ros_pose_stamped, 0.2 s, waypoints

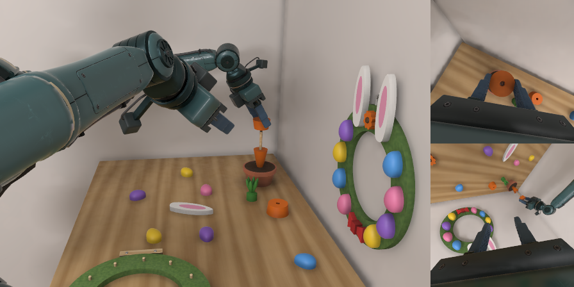R 470 -129 1133, 60 59 -54, -44 81 39, 51. L 724 275 992, 50 3 -86, 7 -100 0, 48. Base. Camera 290 -760 1317, 26 91 -33, 96 -28 0
right_pose: {position: {x: 0.4699, y: -0.1286, z: 1.1328}, orientation: {x: -0.128, y: 0.867, z: 0.283, w: 0.390}}
right_gripper: {position: 0.0515}
left_pose: {position: {x: 0.7243, y: 0.2752, z: 0.9916}, orientation: {x: -0.965, y: -0.033, z: -0.261, w: 0.008}}
left_gripper: {position: 0.0475}
base: {forward: 0.0000, left: 0.0000, turn_left: 0.000}

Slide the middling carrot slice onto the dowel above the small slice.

right_pose: {position: {x: 0.4699, y: -0.1286, z: 1.1327}, orientation: {x: -0.128, y: 0.867, z: 0.284, w: 0.389}}
left_pose: {position: {x: 0.7238, y: 0.2750, z: 0.9904}, orientation: {x: -0.965, y: -0.033, z: -0.261, w: 0.008}}
left_gripper: {position: 0.0430}
base: {forward: -0.0001, left: 0.0000, turn_left: 0.000}
